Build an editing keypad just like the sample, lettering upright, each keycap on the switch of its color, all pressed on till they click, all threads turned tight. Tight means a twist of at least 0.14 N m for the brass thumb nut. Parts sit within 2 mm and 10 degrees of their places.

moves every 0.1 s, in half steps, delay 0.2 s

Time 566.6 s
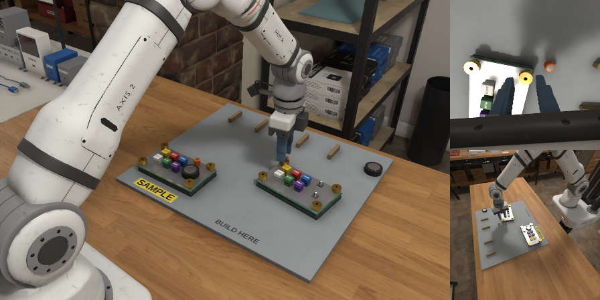C534 R536651461500600499546501589029e487533409

R500508500
hold
R500500500
R500500500500500500481
hold
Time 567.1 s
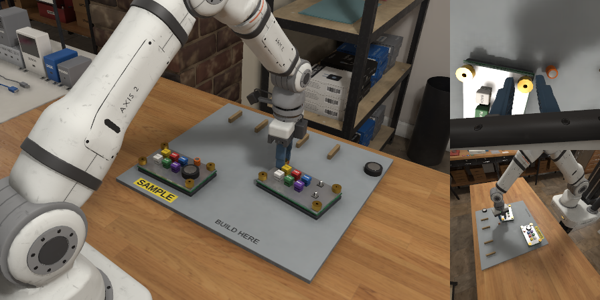C534 R535654461500600499546501589029e488535410

hold
hold
hold
hold
R500500500500544500500
R500500500500588500500
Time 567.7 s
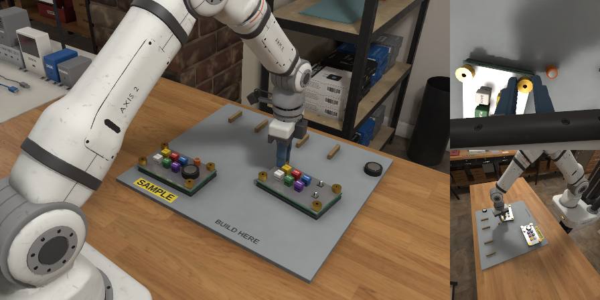C534 R535654461500600499546501589020e488535410

R500500500500612500500
R499500498500614500500
R499500498501614502500
R499500498501612502500
R499500498500612500500
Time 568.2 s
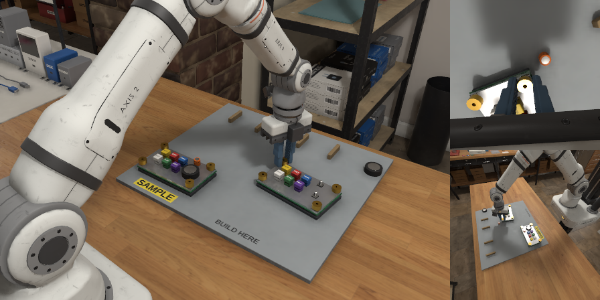C534 R536654461500600499592501539020e488535410

R499500498500614500500
R499500498500614500500
R499498498501614502500
R499498498501614502500
R497498500501614502500
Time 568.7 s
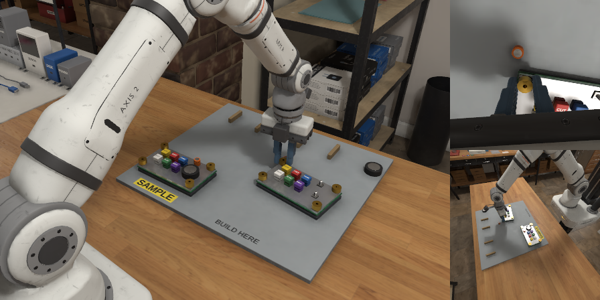C534 R536654461500600500576500435020e488534409

R497498500501612502500
R497498500501612502500
R498498501501614502500
R498498501501614502500
R498498501501614502500
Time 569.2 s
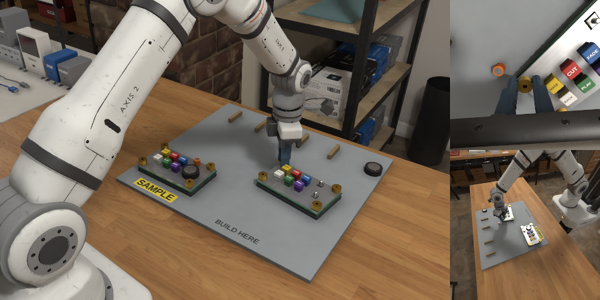C534 R536654461500600500486500401020e488534409

R498498501503614500500
R500498500502614499500
R500498500500606500500
R500498500500568500500
R499498498500528500500
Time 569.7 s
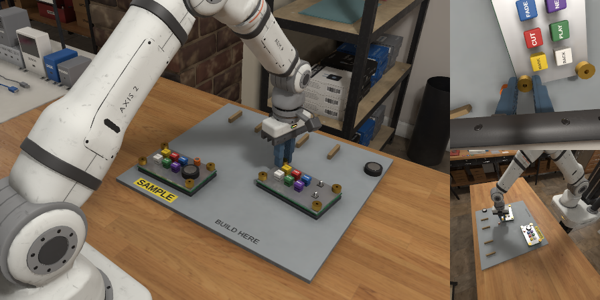C534 R536654461500600500414501450019e487534409

hold
hold
R499498498500502500510
R499498498500500500507
hold
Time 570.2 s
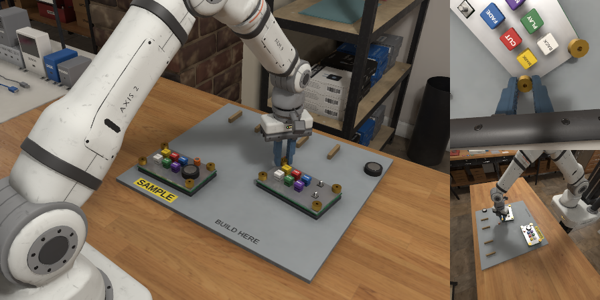C534 R536654461501600500403501478019e487534409

hold
hold
hold
R500480500
R502460499500496500503
R505454489500464500500
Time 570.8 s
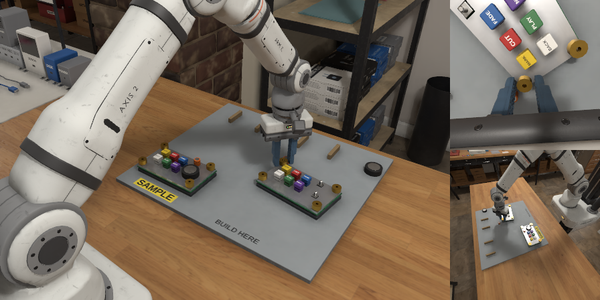C534 R535654461500600500403500478026e487534409

R507468478500430500500
R509482471500408500500
R510492469500402500500
R510496469500400500500
R510498469499398498500
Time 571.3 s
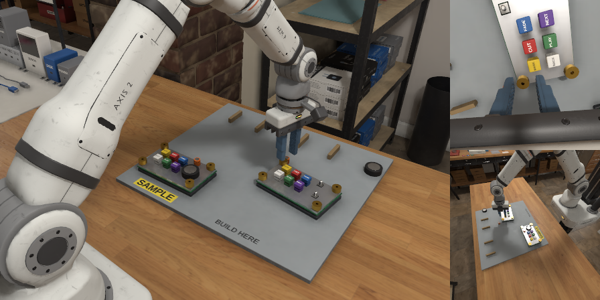C534 R537646457500600501425501434029e486529405

R510498469499398498500
R511496470500398500500
R510496469500398500500
R511498468499398498500
R510498469499398498500
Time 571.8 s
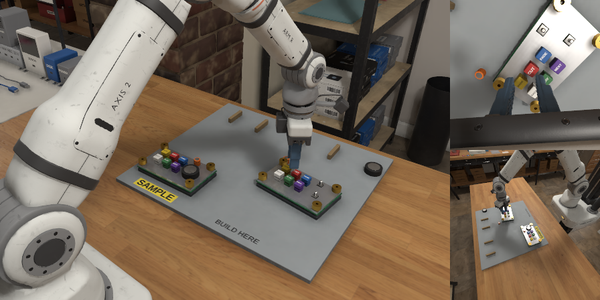C534 R540645449500600501505501400029e487527400

R510498469497398500500
R511496470498398501500
R511496470500398500500
R510496469500398500500
R509496467499398498500
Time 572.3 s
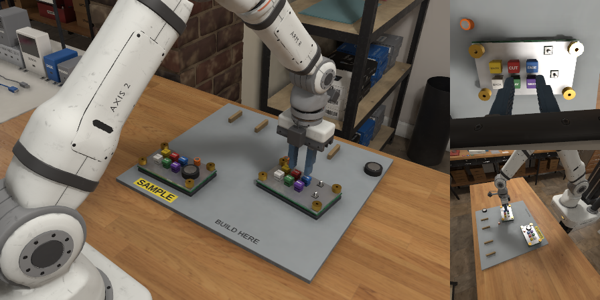C534 R542644441499600500582501442029e488525396

R510498469499398498500
R511498470499400498500
R511498468500400500500
R510496469500398500500
R510496469500398500500
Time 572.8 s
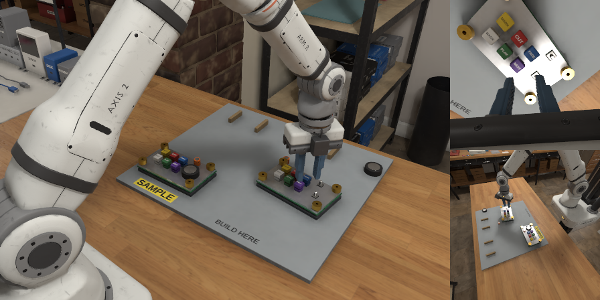C534 R545644433500600500596500528029e489523392

R511496470499398498500
R511500470499398498500
R510502469499400498500
R508512473500412500500
R507520478500430500500
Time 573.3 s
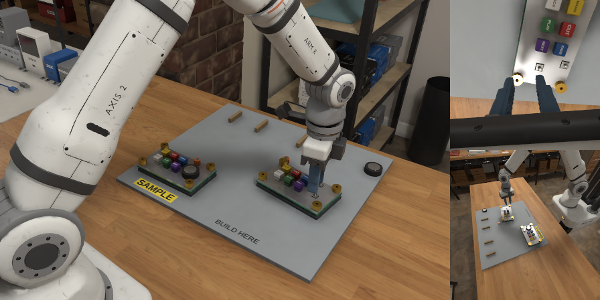C534 R547643425500600500538500593029e490522388

R504518488500460500500
R502506496
hold
hold
R499520498
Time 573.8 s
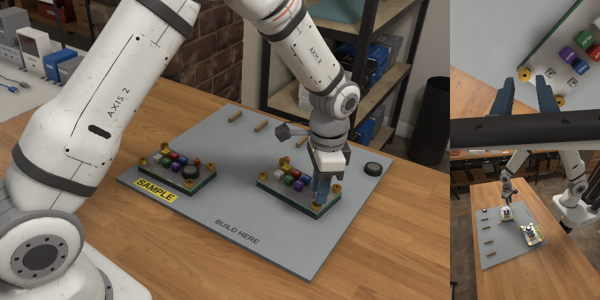C534 R549646421500600500497500600029e492523387

R497536500
R497538500
R500524500
R499514498
R499508498
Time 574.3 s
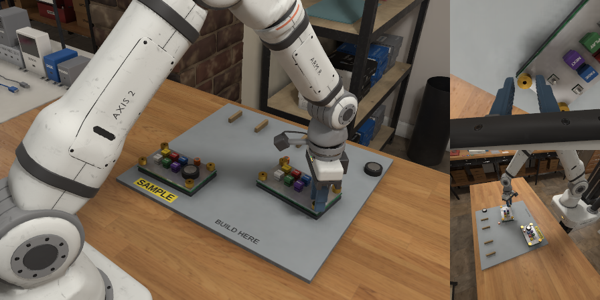C534 R548653421500600500497500600029e494526389

R500504500
hold
R500500500500500500481
hold
hold
hold
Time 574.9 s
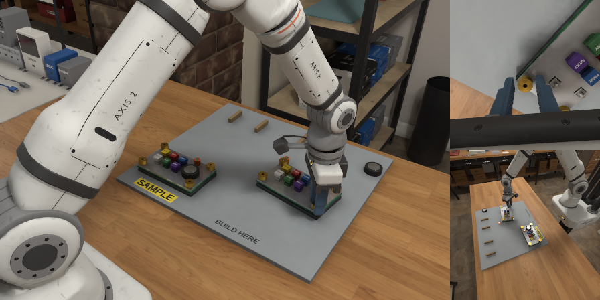C534 R548654421500600500497500600028e495526389

hold
hold
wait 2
R500500500500544500500
R499500498500588500500
R499500498500612500500
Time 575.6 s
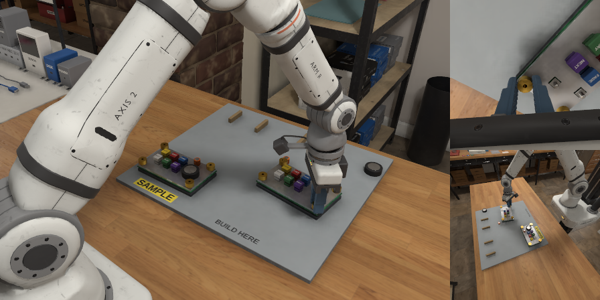C534 R548654421500600500507500600019e495526389

R499500498500612500500
R499500498500614500500
R499500498501614502500
R499500498501614502500
R499500498501612502500
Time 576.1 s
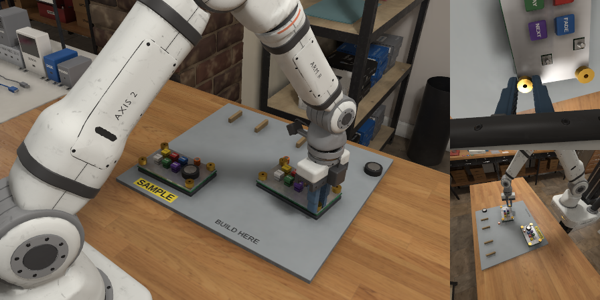C534 R548654421500600499582500557019e495526389

R499500498500612500500
R499500498500614500500
R500500500501614502500
R500498500501614502500
R500498500501614502500
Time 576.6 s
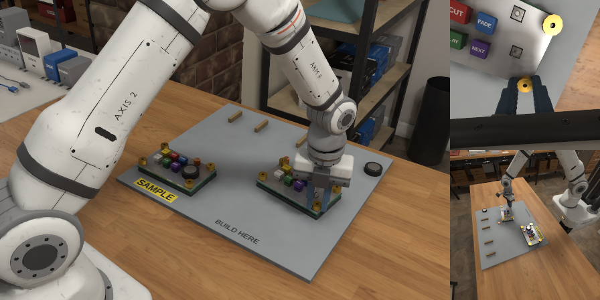C534 R548654421500600500588500452019e495526389

R500498500501614502500
R500498500501612502500
R500498500501612502500
R500498500502614499500
R500498500502614499500
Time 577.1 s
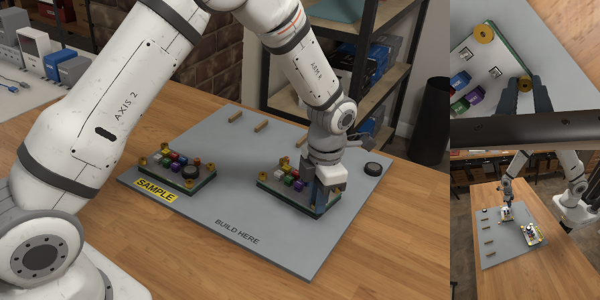C534 R548654421500600500517500401019e495526389

R500498500502614499500
R500498500503606500500
R500498500502570499500
R500498500500530500500
hold
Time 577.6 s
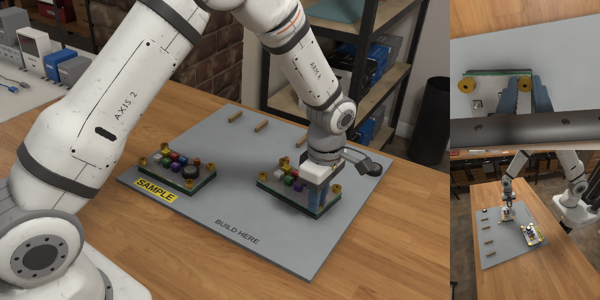C534 R548654421500600501430501429019e495526389

hold
hold
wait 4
R500498500500528500500
R500498500502552499500
R500498500502542499500
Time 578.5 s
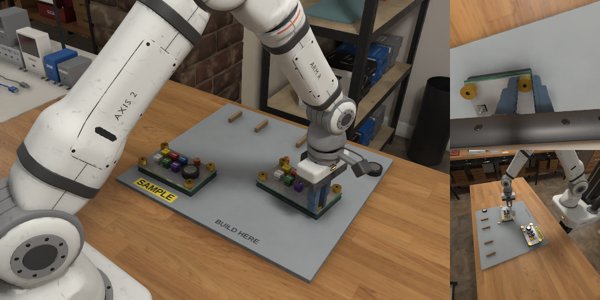C534 R548654421500600500422500438020e495526389

R499498498500518500500
hold
hold
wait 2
R499498498500500500510
R499498498500500500506
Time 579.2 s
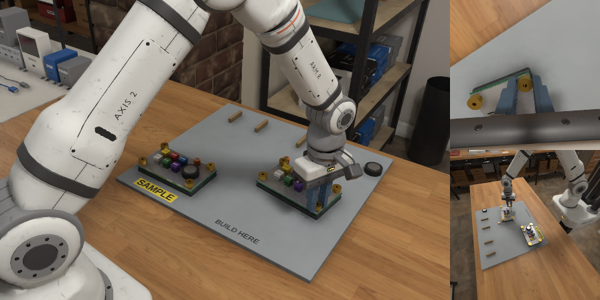C534 R548654421501600500412501453020e495526389

hold
hold
hold
hold
R500484500
R501470502500494500503
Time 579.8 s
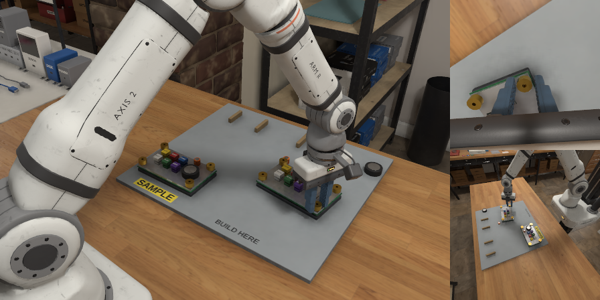C534 R548654421501600500412501453026e495526389

R505464504500462500500
R509472509500426500500
R511482512500404500500
R511490512500398500500
R511494512500396500500
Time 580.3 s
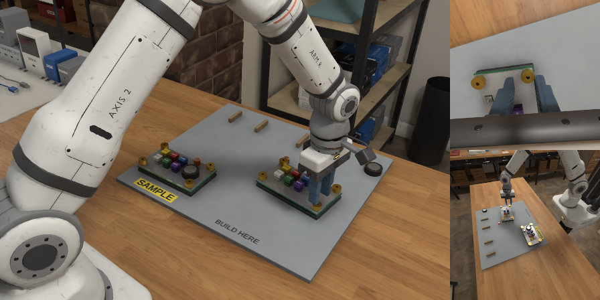C534 R549648422500600500432501426029e492524387

R511498512500396500500
R511498512500396500500
R510496510500396500500
R511494512499396498500
R511494512499396498500
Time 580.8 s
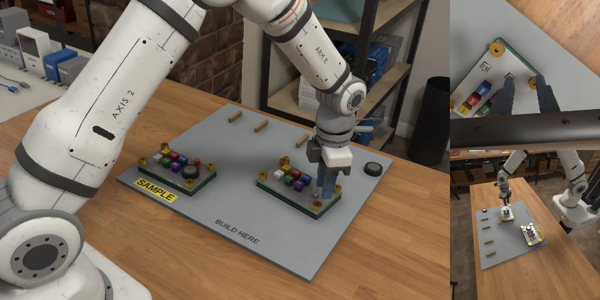C534 R552646426499600501527501404029e494525389

R511496512500396500500
R512496511500396500500
R512498511500396500500
R511496512499396498500
R511496512499396498500
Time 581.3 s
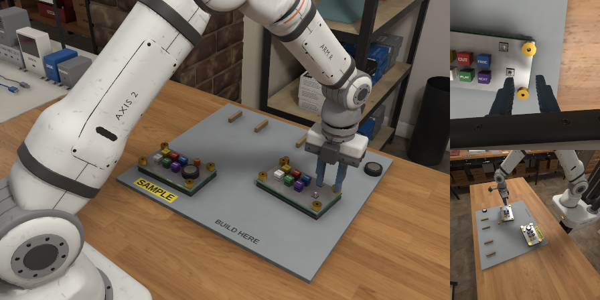C534 R555645428499600500589501455029e495527390

R511496512500396500500
R511496512500396500500
R511496512500396500500
R511496512499396498500
R511498512500396500500
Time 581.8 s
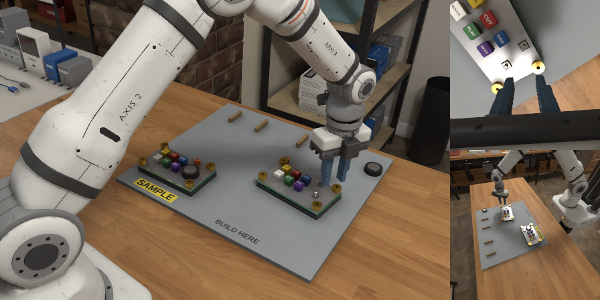C534 R558644432499600499585501552029e496529392

R511498512500396500500
R512502511500398500500
R510508510500410500500
R509514509500426500500
R503510505502456499500
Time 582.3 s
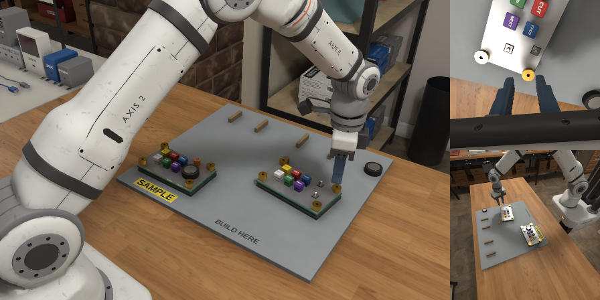C534 R561644434500600499521501598029e498531393

R501504502502482499500
hold
hold
hold
hold
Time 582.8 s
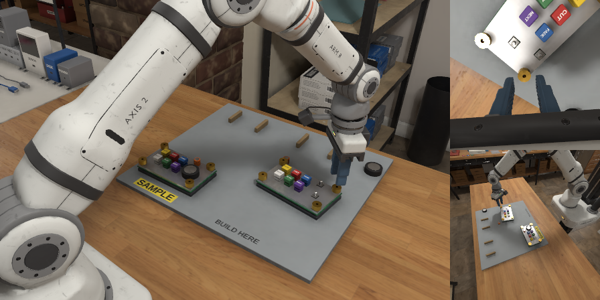C534 R562646435500600500493500600029e499533394

R500518497
R500536497
R500538497
R500524500
R500514500
R500510500
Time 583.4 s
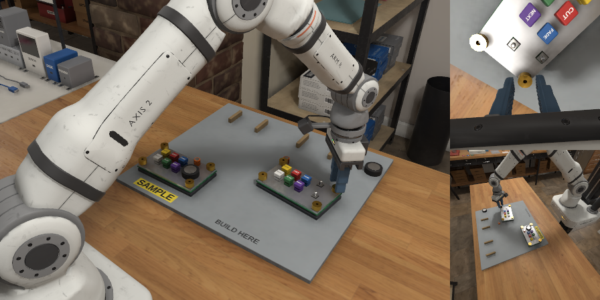C534 R562652435500600500494500600029e501536396

hold
hold
R499498498500500500480
hold
R500500500
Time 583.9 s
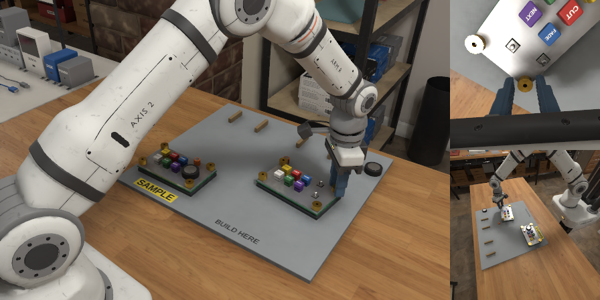C534 R562654435500600500494500600029e501536396

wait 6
R502502499
hold
hold
R502502499500544500500
R499502498500590500500
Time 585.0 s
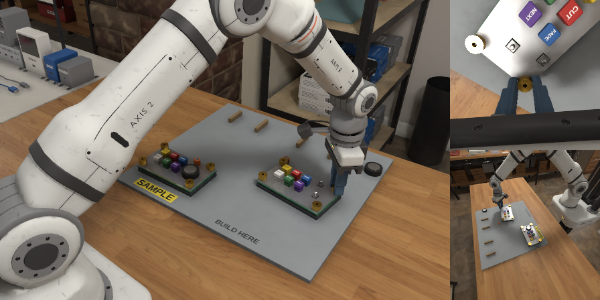C534 R562654435500600500494500600019e501536396

R499502498500612500500
R499502498500614500500
R499502498500614500500
R499502498500614503500
R499502498500614503500
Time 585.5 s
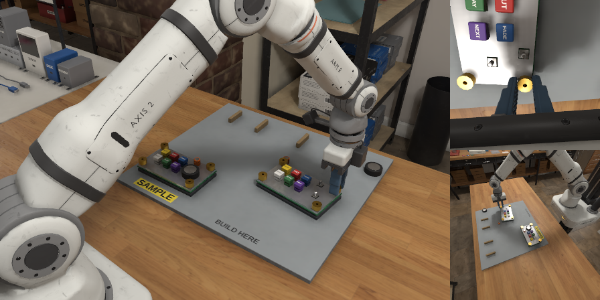C534 R562654435500600500567500574019e501536396

R500502500501614502500
R500502500500612500500
R500502500500612500500
R500502500500614500500
R500500500501614502500
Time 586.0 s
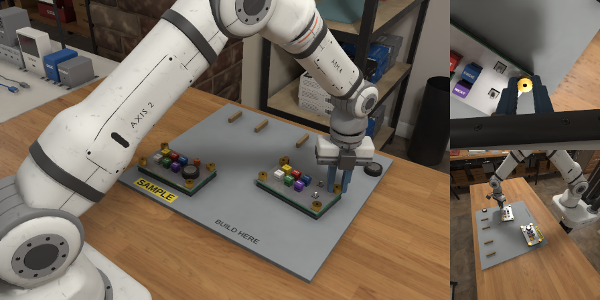C534 R562654435500600500599500484019e502536396

R500500500501614502500
R500500500501614502500
R500500500500614500500
R500500500500612500500
R500500500502612499500
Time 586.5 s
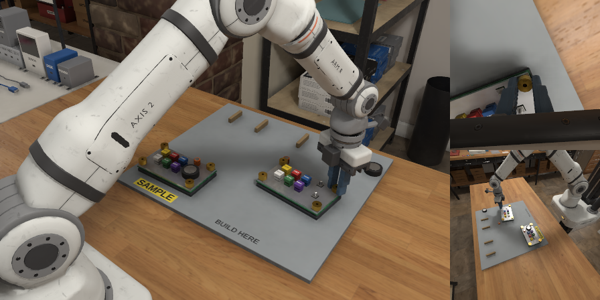C534 R562654435500600500539500408019e502536396

R500500500502614499500
R500500500503614500500
R500500500503608500500
R502500499500572500500
R500500500500530500500
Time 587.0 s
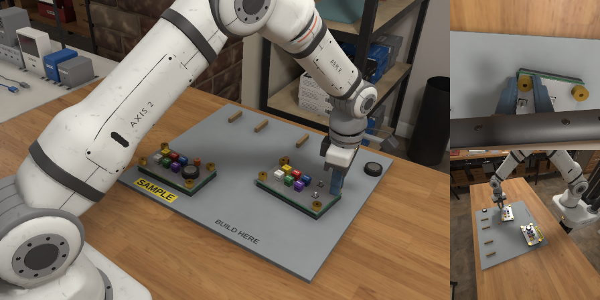C534 R562654435500600501444501417020e501536396

R500500500
hold
R500500500500500500510
R500500500500500500506
hold
hold
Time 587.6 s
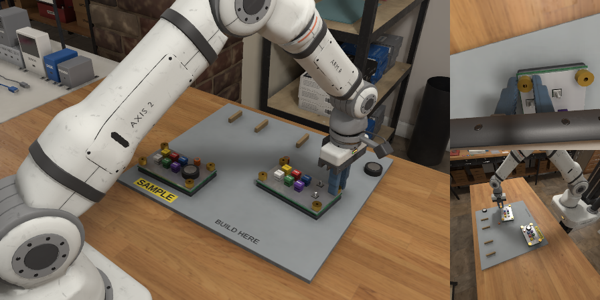C534 R562654435500600501428501431020e501536396

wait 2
R500484500
R497470500500494500503
R487460502500464500500
R476464507500430500500
R471474511500408500500
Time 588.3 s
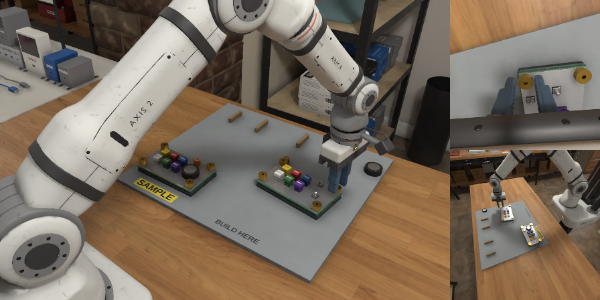C534 R562650435500600501430501428029e499533395

R467488509500400500500
R464496508500396500500
R465496510499396498500
R466496511499396498500
R465496510498396501500
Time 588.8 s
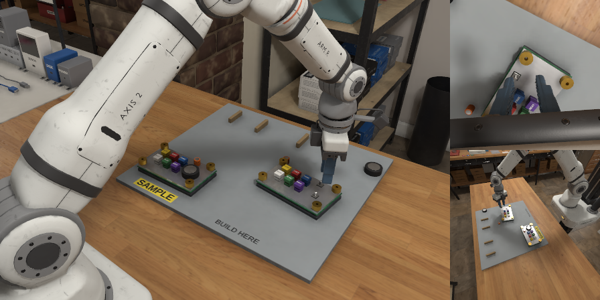C534 R554646437500600501506501400029e494529395

R465498510498396501500
R465496510500396500500
R465496510500396500500
R467496509500396500500
R465498510500394500500
